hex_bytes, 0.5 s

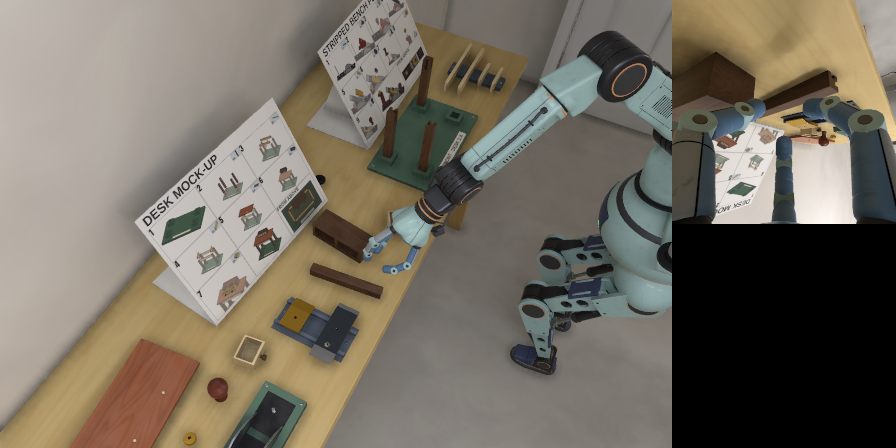R 100 1100 720, -60 77 -22, -5 -31 -95, 42, tips 0 -29 146, 25 14 146, -25 15 147. Base. Camera 1167, 0 80 59, 100 -1 0

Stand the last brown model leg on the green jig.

79489483F90F8C03C5B39800800800800800800800800800800800800
